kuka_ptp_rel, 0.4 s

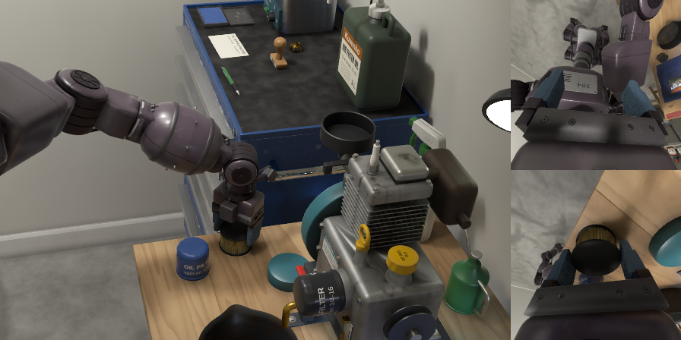R joints 80 -1 126 66 96 63 125, 630 -410 844, 0 0 -100, -1 -100 0, 71. L joints 123 37 -56 105 -50 102 -74, 312 -61 1451, 0 0 -100, 0 -100 0, 94. Torso joints 294. Camera -422 -995 1907, 71 37 -60, 50 -87 5

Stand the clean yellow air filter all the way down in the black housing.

R: PTP_REL {A1 4.57, A2 -1.06, A3 -0.87, A4 5.66, A5 -1.16, A6 3.49, A7 -1.27}
R: GRIP(68.0)
